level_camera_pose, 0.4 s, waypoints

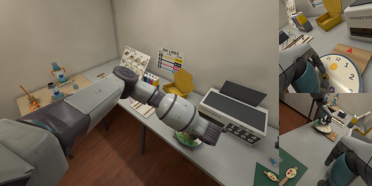R 740 581 234, -8 99 -9, -84 -2 55, 27, tips 22 25 153, 22 90 155, 9 54 93. L 320 679 378, 12 99 2, 28 -1 -96, 10, tips 24 -37 133, 26 -80 135, 9 -54 93. Base. Camera 718, 0 66 75, 100 0 0
R685645308492599491416498555027t500500500i500500500m500500500 L580670345512599502528499404010t500500500i500500500m500500500 B500500500

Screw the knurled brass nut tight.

L580670345511599503529500404010i501500499
